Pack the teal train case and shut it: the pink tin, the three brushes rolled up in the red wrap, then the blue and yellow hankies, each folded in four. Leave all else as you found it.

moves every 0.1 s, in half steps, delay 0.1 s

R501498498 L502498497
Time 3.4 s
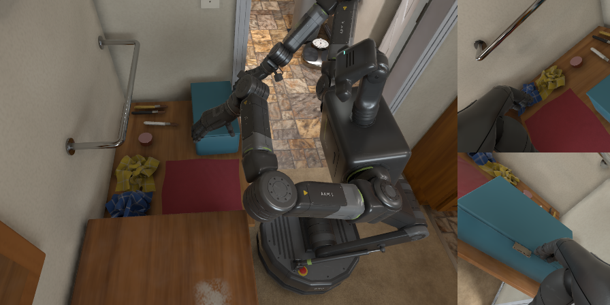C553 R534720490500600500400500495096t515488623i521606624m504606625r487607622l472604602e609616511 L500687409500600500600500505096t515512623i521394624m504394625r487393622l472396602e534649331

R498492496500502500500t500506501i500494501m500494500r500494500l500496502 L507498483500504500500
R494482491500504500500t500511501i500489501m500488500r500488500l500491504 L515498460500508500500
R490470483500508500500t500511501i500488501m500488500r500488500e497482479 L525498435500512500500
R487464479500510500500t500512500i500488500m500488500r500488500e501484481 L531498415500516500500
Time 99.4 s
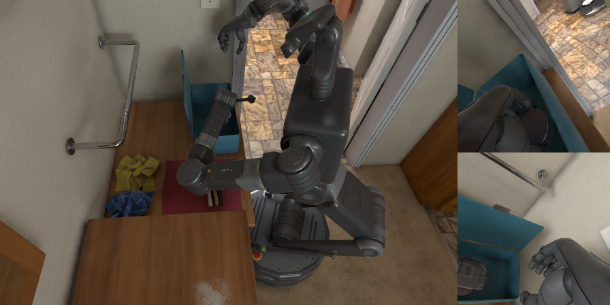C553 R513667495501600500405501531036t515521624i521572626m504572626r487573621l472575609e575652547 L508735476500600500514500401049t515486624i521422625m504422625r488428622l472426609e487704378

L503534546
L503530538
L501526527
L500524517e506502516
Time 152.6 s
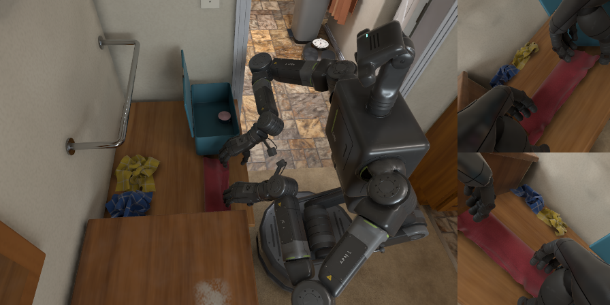C553 R517738416488599497403488478054t515513624i521581626m504582625r488582621l472583609e546692502 L522738376488599504595512470054t515487624i521418625m504419625r488418621l473418609e566703290

R457508502491494530500 L450508517509496530500
R462510503494494527500e517508514 L454508515510496528500
R469510503494494523500 L462510510509496523500
R474508502496496517500 L471510507506496516500
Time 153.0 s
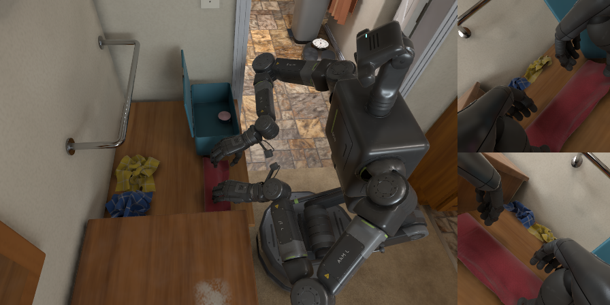C553 R508740416469594491409467475055t515512624i521581626m504582625r488582621l472584609e550695506 L511740380468594509591533474055t515488624i521418625m504418625r488418621l473416609e567708292

R483512500498498511500 L479512505503498509500
R488516499 L486516503
R491520499 L493520500
R496522499 L497522498
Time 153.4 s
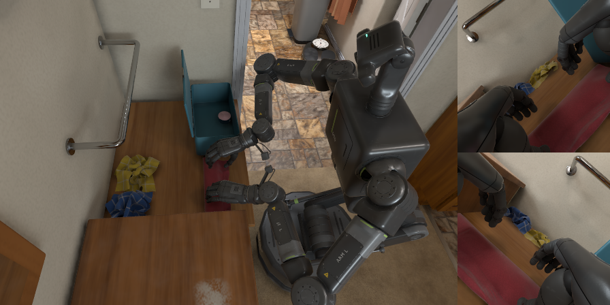C553 R503743416461591489413459473055t515512624i521581626m504582625r488582621l472584609e552696507 L505743381461591511588540476055t515488624i521418625m504418625r488418621l473416609e569711294

R498522499 L498522499e502504501
R498518499 L497518501e501502503
R498512499 L497512501e501502503
R500504500
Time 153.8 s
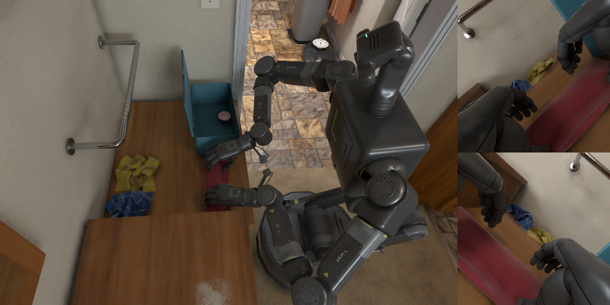C553 R502747416461591489413459473055t515512624i521581626m504582625r488582621l472584609e553699506 L504747381461592511588540476055t515488624i521418625m504418625r488418621l473416609e569713294

hold
hold
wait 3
R503500499
L503500499
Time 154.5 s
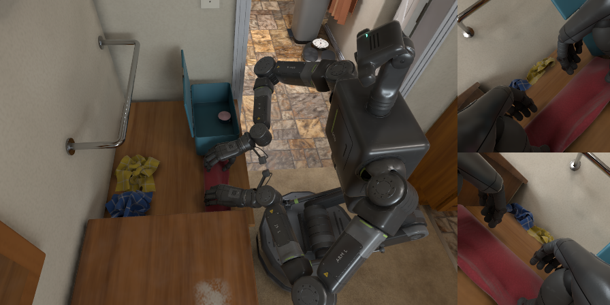C553 R501748416461591488413459473055t515512624i521581626m504582625r488582621l472584609e553699506 L504748381461591511588540476055t515488624i521418625m504418625r488418621l473416609e570713294

R502502501
R500500500 L501502498
hold
R501498498
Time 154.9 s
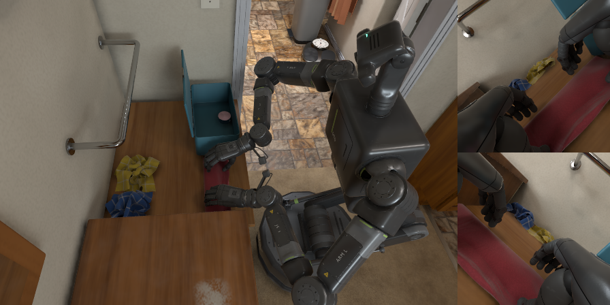C553 R502749416461591489413459473055t515512624i521581626m504582625r488582621l472584609e553699506 L504749381461591511588540476055t515488624i521418625m504418625r488418621l473416609e570713294

L502498501
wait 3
R506500502 L506500499
R509502501 L510502500
R514502500 L514500500
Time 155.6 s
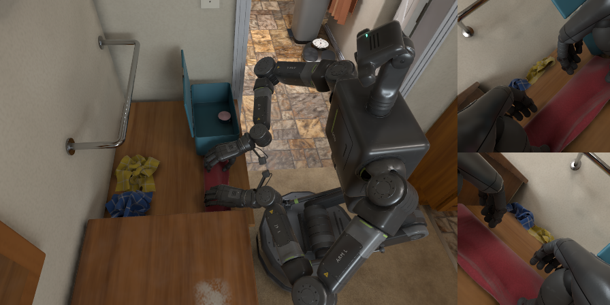C553 R502749416461591488413459473055t515512624i521581626m504582625r488582621l472584609e553699506 L504749381461591511588540476055t515488624i521418625m504418625r488418621l473416609e570713294

R516500501 L516500501
R518500502 L519500501
R519500504t500498500 L520498499
R522500503 L521498497
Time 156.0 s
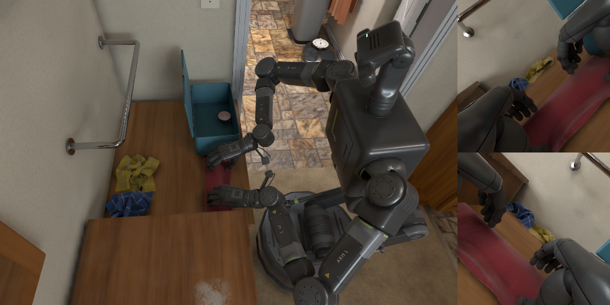C553 R504749416461591488413459473053t515513624i521581626m504582625r488582621l472584609e554700506 L507749381461591511588540476054t515487624i521418625m504418625r488418621l473416609e571714294

R525498502t500497500 L523498499t500502500
R525498502t500496500 L524498500t500501500
R522498503 L523498499
R522500503 L523498499t500501500
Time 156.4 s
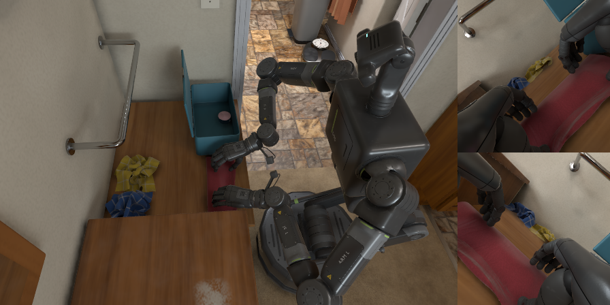C553 R509749417461591488413459473054t515513624i521581626m504582625r488582621l472584609e556701507 L512749381461591511588540476054t515488624i521418625m504418625r488418621l473416609e573715293

R521500505 L522500500
R519500504t500497500e504498505 L520500499
R518500502e499496504 L517498500
R513500502e502500504 L513498499
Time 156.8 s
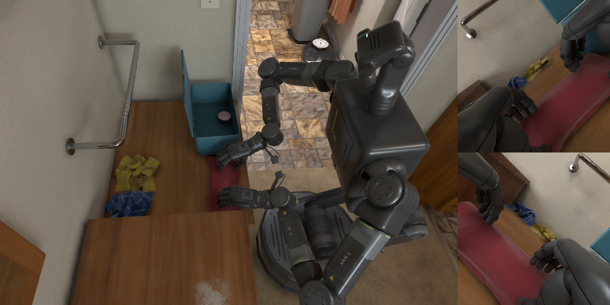C553 R513749418461591488413459473054t516513624i521581626m504582625r488582621l472584609e557702508 L516749381461591511588540476054t515487624i521418625m504418625r488418621l473416609e576716292

R511498502t499496501 L511500498
hold
R503500499
Rt499496500 L502498501
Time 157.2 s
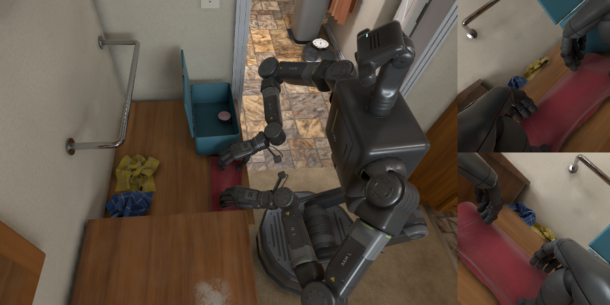C553 R515749418461591488413459473054t515512625i521581626m504582625r488582621l472584609e558702509 L518749381461591511588540476054t515487624i521418625m504418625r488418621l473416609e577716292

Lt499502500
hold
Rt499495499
R500498500t499493499i500503500m500503500r500503500l500502500 L501496498t499502500
R500486500502500494500t499486499i500509500m500508500r500508500l501505500 L499482497498500496500e483484496
R500472500503502485500t499483499i500510500m500510500r500510500l501507499 L501464496496502488500
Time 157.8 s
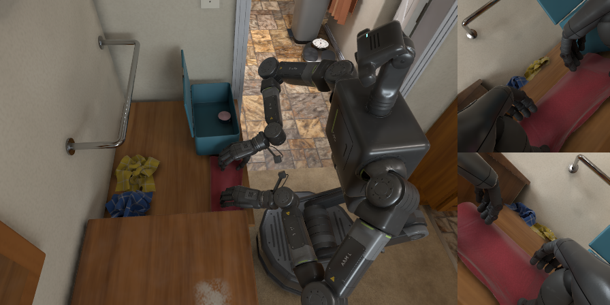C553 R515749418462592489412460473058t515510624i521583626m504583625r488584621l472586609e558702509 L518749381462592511589540476055t515489624i521418625m504418625r488418621l473416609e577716292

R501460498505504482500t500490500m500507500 L501448496494504481500t500499500
R502456497506506477500t501500500l500503499 L500440493491506477500
R499458494507506476500t501505501 L502430489491506477500
R497462493505508475500 L503422485491508474500
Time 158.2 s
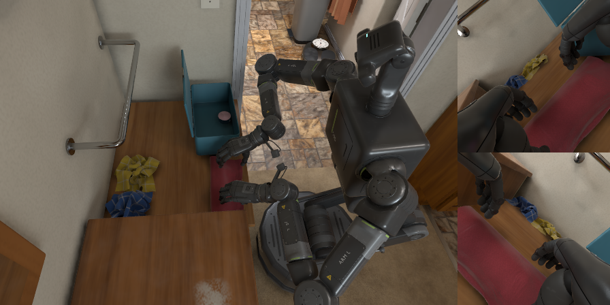C553 R516742418475597493407474475078t515498624i521592626m504592625r487592621l473592608e553697507 L518739379475596507592527472055t515489624i521418625m504418625r488418621l473416609e570709291

R497468491506510473500l500501500e461470471 L505416479491510474500e456430490
R496470488506512473500 L504414476491510474500
R496474488506510477500 L506424477492508476500
R498480492505508482500 L504440483494506481500
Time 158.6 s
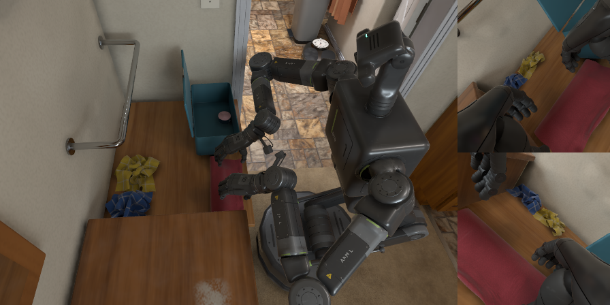C553 R515736416493600498402493482075t515501625i521592626m504592625r487593621l473593608e546691502 L520722375492600502593508465055t515488624i521418625m504418625r488418621l473416609e561696289

R501488496502504489500 L502462489496504488500
R499492497501502496500
hold
hold
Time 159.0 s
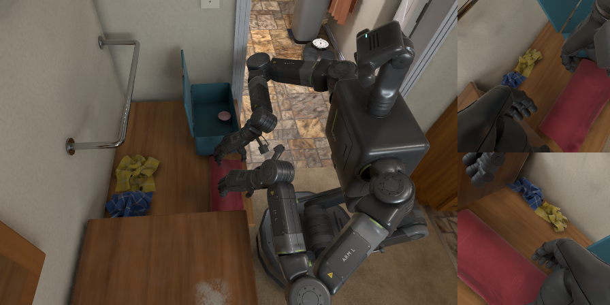C553 R515733415500600500401500484075t515502625i521592626m504592625r487593621l473593608e543690499 L520716373500600500593500463055t515488624i521418625m504418625r488418621l473416609e558690289

hold
R493504493t500504500i500496500m500495500r500494500l500496501 L495478487
R482508483 L486460471
R474510475502502501500i500496500m500495500 L480450458
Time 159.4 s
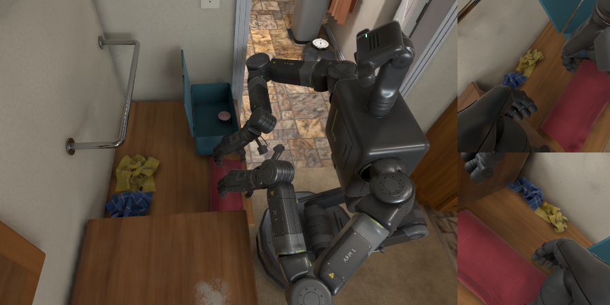C553 R514734414500600500401500484071t515503625i521590626m504589625r488590621l473591609e542690498 L519713371500600500593500463055t515488624i521418625m504418625r488418621l473416609e558689288

R473510469502504501500t500503500i500497500l500499500 L478452451
R474514463500506500500t500503500i500499500 L474458442
R478516458499506502500t500511500i500494500m500497500 L471468432
R479520452499506502500t500499500i500501500m500499500e482510449 L470476426
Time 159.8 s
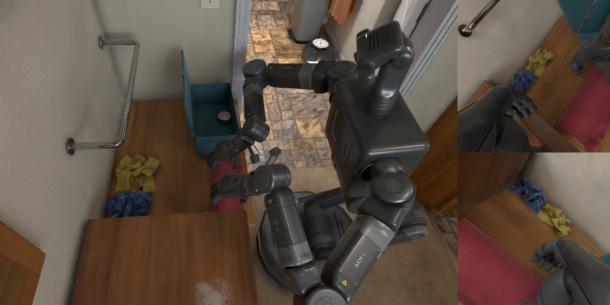C553 R508737407500600500401500487064t515507625i521587626m504586625r488587621l473589609e539692491 L514705360500600500593500463055t515488624i521418625m504418625r488418621l473416609e563683282

R480522450t500507500i500495500m500498500 L470480426
R483522457500504500500t500496500i500502500m500501500 L473484433
R490524469500504500500 L478490447
R495522482 L486494467
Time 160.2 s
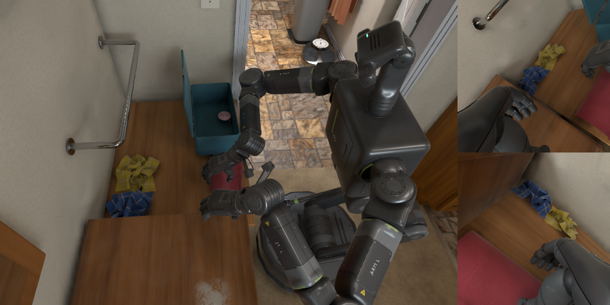C553 R504742398500600501400500491058t515511625i521584626m504585625r488587621l473589609e536695481 L508701345500600500593500463055t515488624i521418625m504418625r488418621l473416609e571680275

R498522492m500501500 L491496482
R499522497 L494496491
R500522500 L496498492
R500522500 L496498492
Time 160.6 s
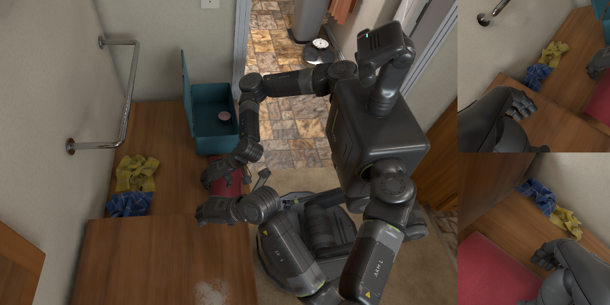C553 R503747396500600500400500491063t515508625i521586626m504586625r488587621l473589609e536697477 L505701341500600500593500463055t515488624i521418625m504418625r488418621l473416609e574679274

R501520498 L497498493
R501514498 L498498496
R502510501 L499498497
hold
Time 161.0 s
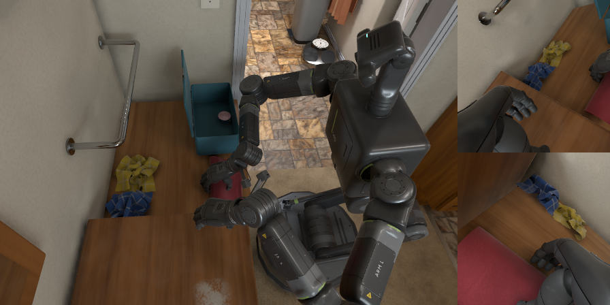C553 R503751395500600500400500491063t515508625i521586626m504586625r488587621l473589609e537700477 L504701340500600500593500463055t515488624i521418625m504418625r488418621l473416609e574679273

hold
hold
R502498501
hold
L502496504
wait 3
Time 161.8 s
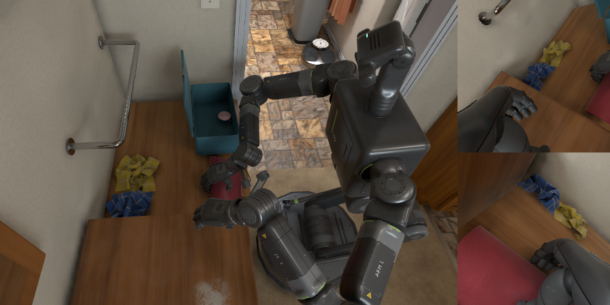C553 R503752395500600500400500491063t515508625i521586626m504586625r488587621l473589609e537700477 L504701340500600500593500463055t515488624i521418625m504418625r488418621l473416609e574679273

hold
R502500501
hold
R502502501
hold
R502500501
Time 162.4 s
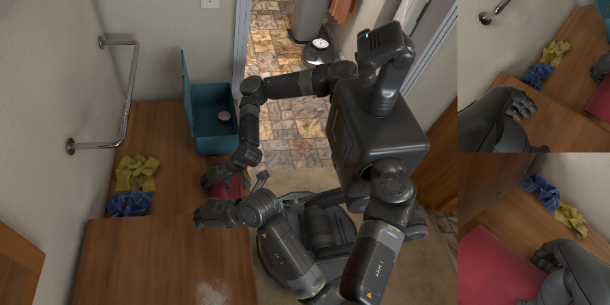C553 R503752395500600500400500491063t515508625i521586626m504586625r488587621l473589609e537700477 L504701340500600500593500463055t515488624i521418625m504418625r488418621l473416609e574679273

R501500503
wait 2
R502498501
hold
Rt500501500i500498500m500497500r500497500l500496500
Rt500503500i500496500m500495500r500495500l500494500
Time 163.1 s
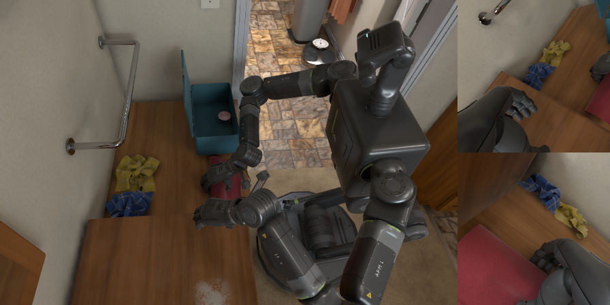C553 R503753395500600500400500491063t515508625i521586626m504586625r488587621l473589609e537701477 L504701340500600500593500463055t515488624i521418625m504418625r488418621l473416609e574679273

Rm500495500r500495500l500494500
Rt500503500i500496500m500495500r500495500l500494500
Rt500503500i500495500m500495500r500495500l500494500
Rt500503500i500495500m500495500r500495500l500494500
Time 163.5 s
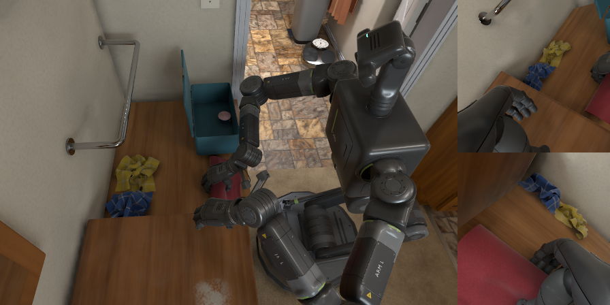C553 R503753395500600500400500491055t515510625i521581626m504580625r488580621l473580609e537701477 L504701340500600500593500463055t515488624i521418625m504418625r488418621l473416609e574679273

R502500501t500504500i500495500m500495500r500495500l500494500
Rt500504500i500494500m500495500r500496500l500494500
Rt500504500i500494500m500495500r500495500l500494500
Rt500505500i500494500m500494500r500496500l500495500
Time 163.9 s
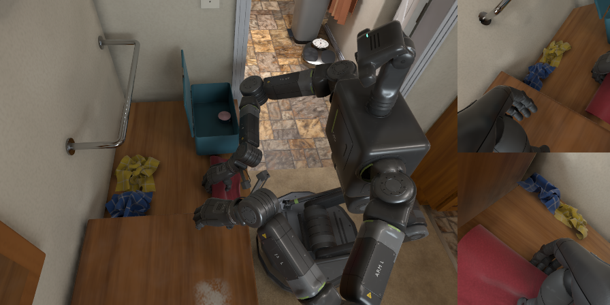C553 R503753395500600500400500491049t515512625i521576626m504575626r488575621l473573609e537701477 L504701340500600500593500463055t515488624i521418625m504418625r488418621l473416609e574679273

Rt500501500i500493500m500494500r500496500l500495500
Ri500492499m500494499r500495500l500495500
Ri500492499m500493499l500495500
Rt500502499i500492499m500493499r500495500l500496500
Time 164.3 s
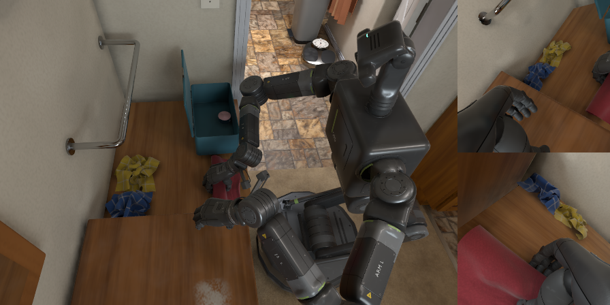C553 R503753395500600500400500491047t515509625i521572626m504571626r488570621l473566609e537701477 L504701340500600500593500463055t515488624i521418625m504418625r488418621l473416609e574679273

Rt500502500r500495500l500496500
Ri500493500m500494500r500495500l500496500
Rt500504500i500493499m500494499r500495500l500496500
Rt500503500i500492499m500494499r500495500l500496500
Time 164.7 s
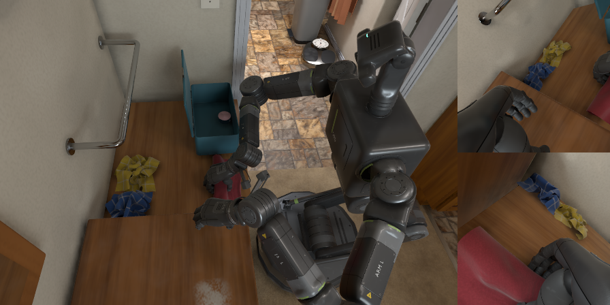C553 R503753395500600500400500491047t515505624i521568626m504566626r487566622l473561609e537701477 L504701340500600500593500463055t515488624i521418625m504418625r488418621l473416609e574679273

Ri500491499m500496499r500494500l500496500
Rt500509500i500495499m500498499r500494500l500501500
Rt500516500i499493498m500497499l500502500
R503500502t500522499i499491497m500496498r501496498l500502500
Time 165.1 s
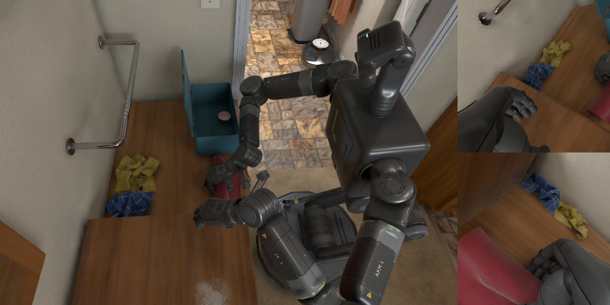C553 R503753395500600500400500491046t516503624i521564626m504564626r487562623l472558609e537701477 L504701340500600500593500463055t515488624i521418625m504418625r488418621l473416609e574679273

Rr501495498
Rt500521499i500490497m500495498l500499500
Rt500521499i500489497r500497499l500498500
hold
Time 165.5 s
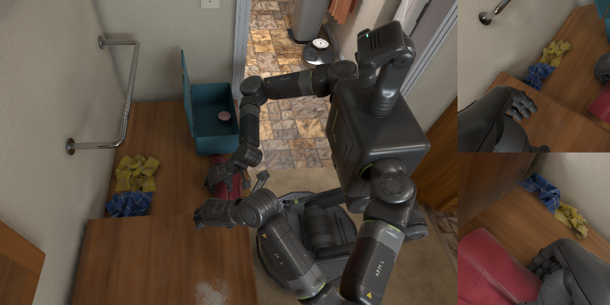C553 R503753395500600500400500491044t516505624i521564626m504563625r488561622l472559609e537701477 L504701340500600500593500463055t515488624i521418625m504418625r488418621l473416609e574679273

Rm501495499
hold
hold
hold
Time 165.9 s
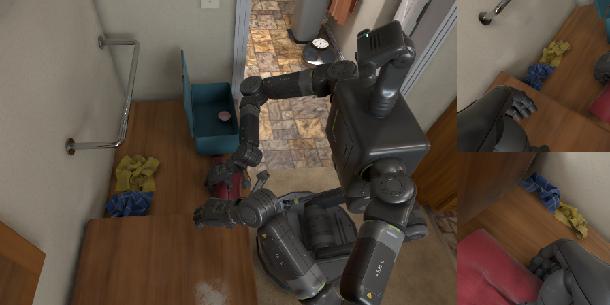C553 R503753395500600500400500491043t516505624i521564626m504562625r487561622l472558609e537701477 L504701340500600500593500463055t515488624i521418625m504418625r488418621l473416609e574679273

hold
hold
hold
hold
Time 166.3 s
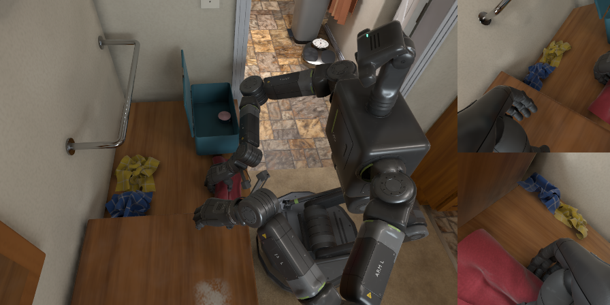C553 R503753395500600500400500491043t516504624i521564626m504562625r487561622l472558609e537701477 L504701340500600500593500463055t515488624i521418625m504418625r488418621l473416609e574679273

hold
hold
hold
R501494503
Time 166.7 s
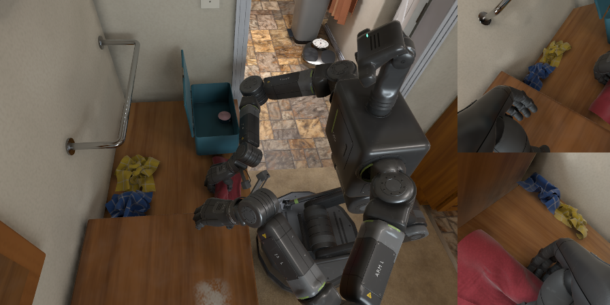C553 R503753395500600500400500491043t516504624i521564626m504562626r487561622l472558609e537701477 L504701340500600500593500463055t515488624i521418625m504418625r488418621l473416609e574679273

R499492502
R499486502
R499484502t500522498i499489497m500494498l500499500
R499480502
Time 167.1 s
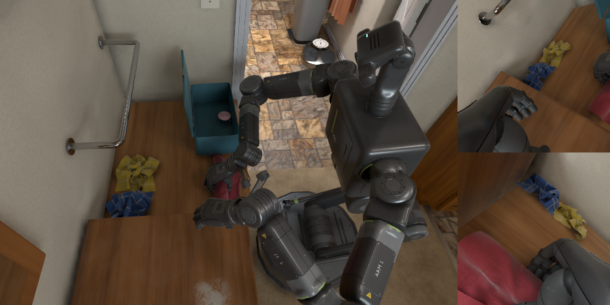C553 R503751395500600500400500491043t516505624i521563626m504562626r487561622l472558609e537700477 L504701340500600500593500463055t515488624i521418625m504418625r488418621l473416609e574679273

R497480501
R494474501
R490468500499500497500t500522499i500488497
R484462502499500494500m500493498l500499500
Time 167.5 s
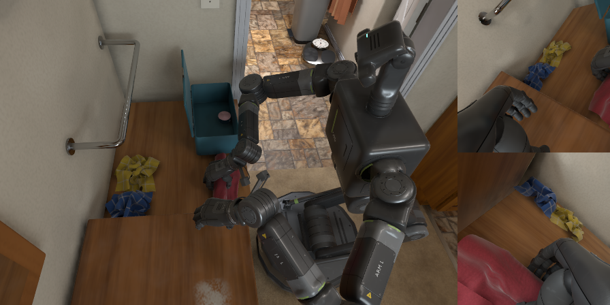C553 R502747395500600500400500491043t516505624i521564626m504562626r487561622l472557609e536699477 L504701340500600500593500463055t515488624i521418625m504418625r488418621l473416609e574679273

R480458501500500493500
R476458500500500493500
R474460499500500493500
R474464499500500493500e487472491
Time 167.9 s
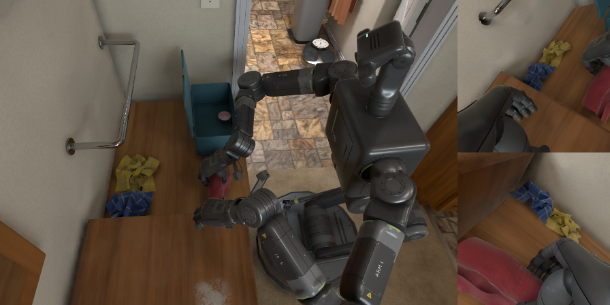C553 R497739395505600500401505491043t516505624i522563626m504562626r487561622l472556609e534694476 L504701340500600500593500463055t515488624i521418625m504418625r488418621l473416609e574679273

R473468501501500491500
R470470501501500491500
R468472500501500491500
R470474499500500493500
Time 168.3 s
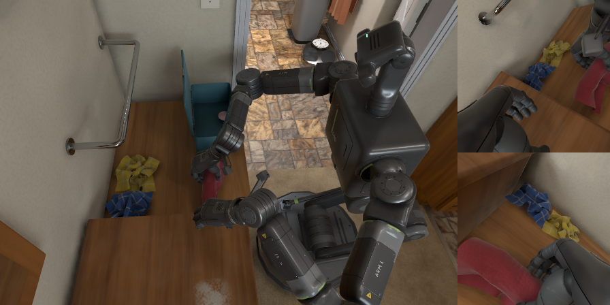C553 R492733395512599501401512491043t516505624i522563626m504562626r487561622l472556609e532689474 L504701340500600500593500463055t515488624i521418625m504418625r488418621l473416609e574679273

R471476500500500493500
R477480501501500496500
R482484502499500497500
R492492502
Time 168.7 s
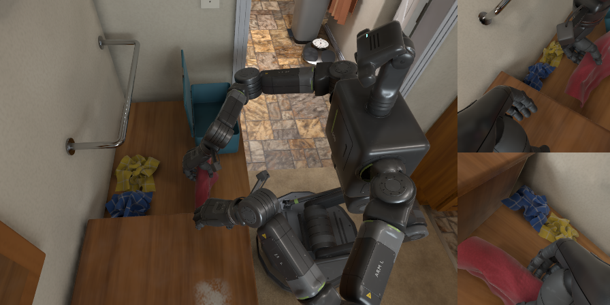C553 R486729394516599501402516491043t516505624i522563626m504562626r487561622l472556609e530686471 L504701339500600500593500463055t515488624i521418625m504418625r488418621l473416609e574679273

hold
hold
hold
hold
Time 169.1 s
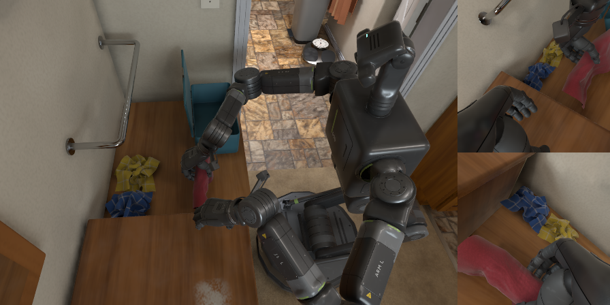C553 R485728394517599501402517491043t516505624i522563626m504562626r487561622l472556609e530686470 L504701340500600500593500463055t515488624i521418625m504418625r488418621l473416609e574679273

hold
R502498504
hold
hold
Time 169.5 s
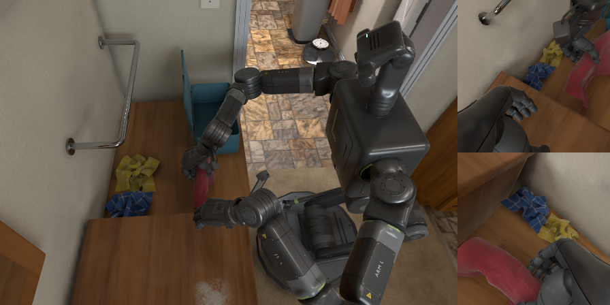C553 R485728395517599501402517491043t516505624i522563626m504562626r487561622l472556609e530686471 L504701339500600500593500463055t515488624i521418625m504418625r488418621l473416609e574679273

R502498501501500498500
hold
hold
hold
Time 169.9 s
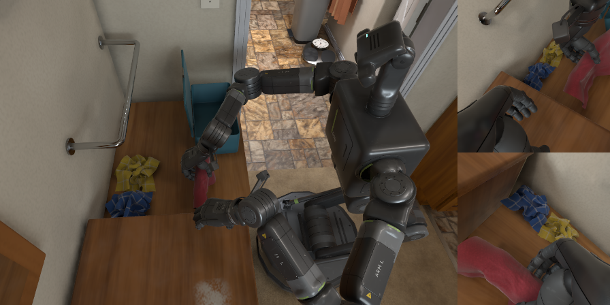C553 R485729395518598502402518491043t516505624i522563626m504562626r487561622l472556609e530685470 L504701339500600500593500463055t515488624i521418625m504418625r488418621l473416609e574679273

hold
hold
hold
hold
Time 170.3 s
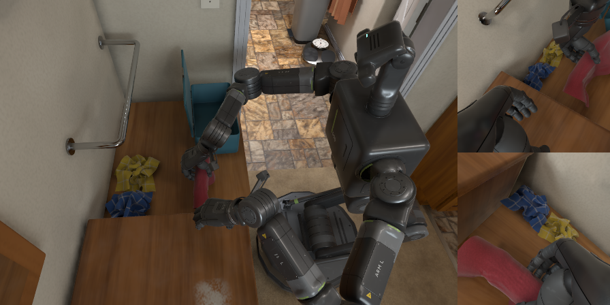C553 R485729395517598502402518491043t516505624i522563626m504562626r487561622l472556609e530685470 L504701340500600500593500463055t515488624i521418625m504418625r488418621l473416609e574679273

hold
hold
hold
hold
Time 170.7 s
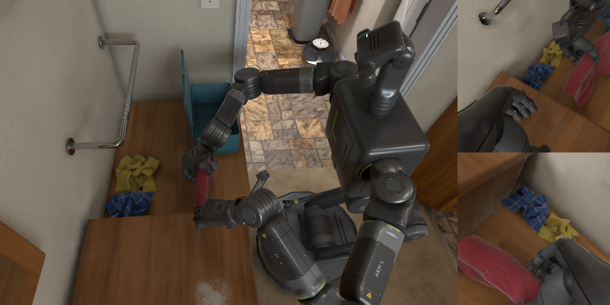C553 R485729395517598502402518491043t516505624i522563626m504562626r487561622l472556609e530685470 L504701340500600500593500463055t515488624i521418625m504418625r488418621l473416609e574679273

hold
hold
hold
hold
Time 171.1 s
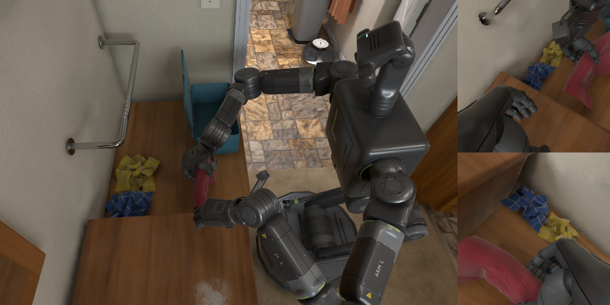C553 R485729395517598502402518492043t516505624i522563626m504562626r487561622l472556609e530685470 L504701340500600500593500463055t515488624i521418625m504418625r488418621l473416609e574679273

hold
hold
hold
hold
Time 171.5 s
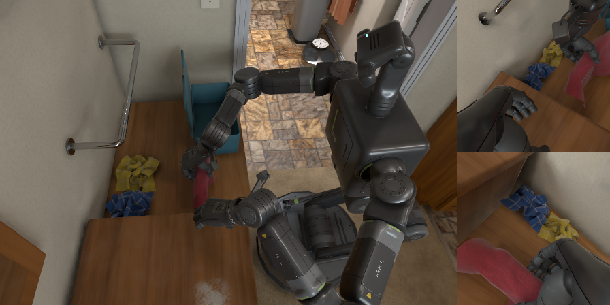C553 R485729395517598502402518492043t516505624i522563626m504562626r487561622l472556609e530685470 L504701340500600500593500463055t515488624i521418625m504418625r488418621l473416609e574679273

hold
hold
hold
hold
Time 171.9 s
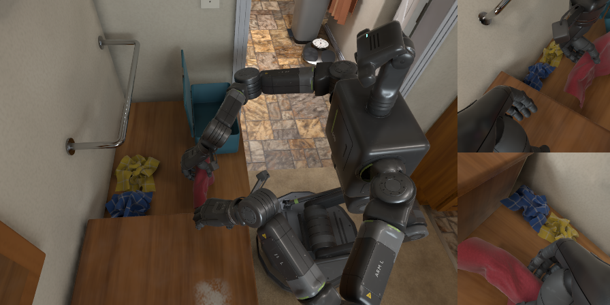C553 R485729395517598502402518492043t516505624i522563626m504562626r487561622l472556609e530685470 L504701340500600500593500463055t515488624i521418625m504418625r488418621l473416609e574679273

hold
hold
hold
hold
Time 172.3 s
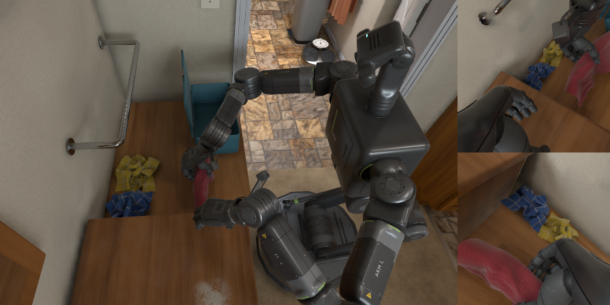C553 R485729395518598502402518492043t516505624i522563626m504562626r487561622l472556609e530685470 L504701340500600500593500463055t515488624i521418625m504418625r488418621l473416609e574679273

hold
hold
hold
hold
